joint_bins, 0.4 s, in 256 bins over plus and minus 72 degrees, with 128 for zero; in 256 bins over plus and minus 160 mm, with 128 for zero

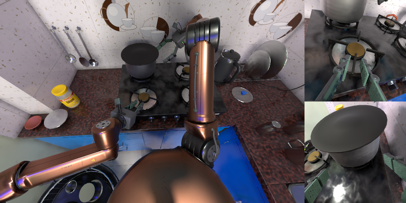R joints 147 63 130 74 60 101 44, 583 -585 224, 43 66 -61, 84 -55 0, 138. L joints 107 38 -79 134 41 -50 74, 458 -243 147, 29 -79 -54, -94 -35 0, 29. Torso joints 223. Camera 183 -53 667, 37 -41 -83, -75 -66 0

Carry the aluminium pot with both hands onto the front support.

128 128 128 128 128 128 128 255 134 135 132 116 144 147 112 151 127
